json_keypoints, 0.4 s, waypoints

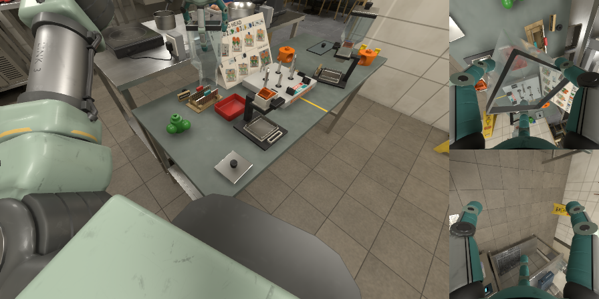R 403 -371 454, 54 -13 -83, 51 -74 44, 142, tips 0 -82 147, 71 41 147, -71 41 147. L 616 362 364, 22 9 -97, 8 99 11, 109, tips 0 64 147, 51 -31 147, -54 -31 147. Base. Head 27 52. Camera 93 34 562, 55 28 -79, 45 -89 0
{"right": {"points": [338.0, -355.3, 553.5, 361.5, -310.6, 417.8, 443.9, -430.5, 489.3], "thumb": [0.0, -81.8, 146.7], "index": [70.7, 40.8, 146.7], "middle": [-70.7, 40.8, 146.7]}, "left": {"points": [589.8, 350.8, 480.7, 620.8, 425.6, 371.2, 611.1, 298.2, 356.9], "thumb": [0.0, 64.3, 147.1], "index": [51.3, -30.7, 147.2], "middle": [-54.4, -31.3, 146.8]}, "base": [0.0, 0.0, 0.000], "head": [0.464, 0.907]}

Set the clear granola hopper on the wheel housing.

{"right": {"points": [338.0, -356.0, 553.3, 361.5, -311.2, 417.6, 443.9, -431.1, 489.1], "middle": [-70.7, 40.8, 146.8]}, "left": {"points": [600.9, 220.1, 497.4, 671.0, 258.7, 391.4, 605.8, 166.8, 375.9], "thumb": [0.0, 40.6, 147.1], "index": [23.2, -13.8, 144.2], "middle": [-23.5, -10.3, 142.9]}, "base": [-0.1, 0.3, 0.000], "head": [0.462, 0.907]}
